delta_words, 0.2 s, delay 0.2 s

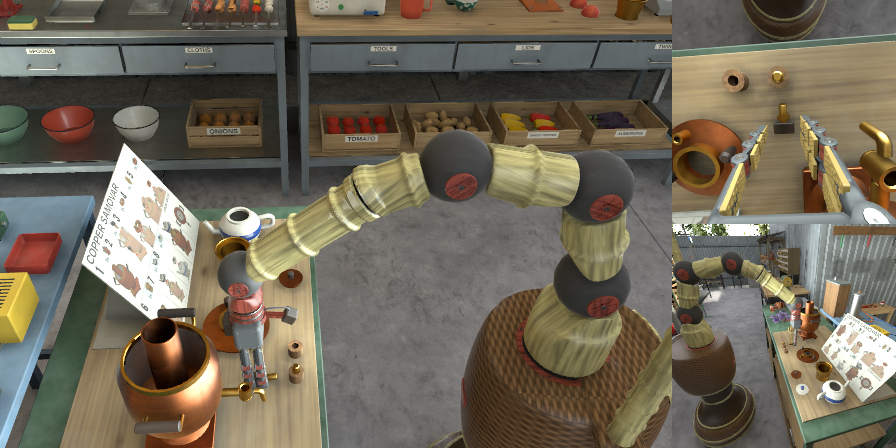R -135 1015 722, 4 100 0, 5 0 -100, 50. Camera 1072, 2 65 76, 100 -3 0

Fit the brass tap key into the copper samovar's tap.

R left 3 down 1 tipright 1
